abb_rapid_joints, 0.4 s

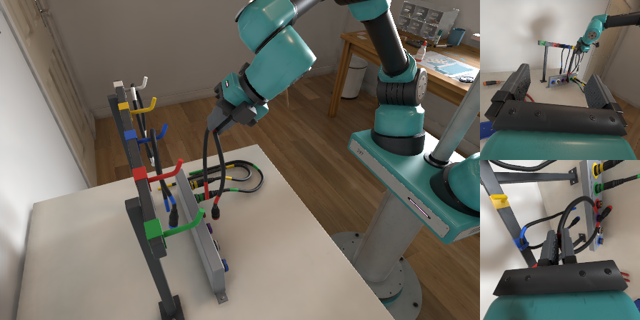R joints -25 43 69 120 -56 144, 744 -9 336, 64 -25 -72, -75 2 -67, 9. L joints 56 3 135 96 93 24, 347 405 339, 85 -46 28, -47 -88 0, 94. Camera 864 480 665, -25 -72 -65, -94 33 1
T_ROB_R: MoveAbsJ [-25.2,42.6,68.8,120.2,-55.7,144.5], vmax, fine, tool0;
T_ROB_R: g_MoveTo 9.1;
T_ROB_L: MoveAbsJ [56.0,2.9,135.1,95.7,92.8,24.2], vmax, fine, tool0;
T_ROB_L: g_MoveTo 94.0;

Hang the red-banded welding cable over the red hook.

T_ROB_R: MoveAbsJ [-31.1,45.1,59.6,117.0,-57.5,144.4], vmax, fine, tool0;
T_ROB_R: g_MoveTo 0.0;
